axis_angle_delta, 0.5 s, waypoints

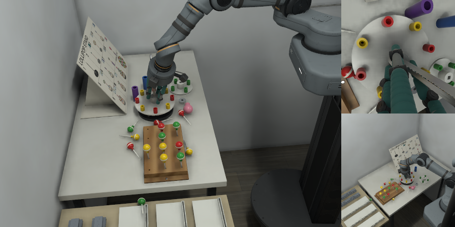R 663 -43 75, 23 -31 -92, 55 -74 38, 36. Base. Camera 512 1086 906, 6 -77 -63, -100 -4 -4

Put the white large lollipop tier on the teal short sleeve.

position: 0.1 0.2 0.0; rotation: -0.72 -0.16 0.67 0.7; gripper: 4.7
base: 0.0 0.0 0.0
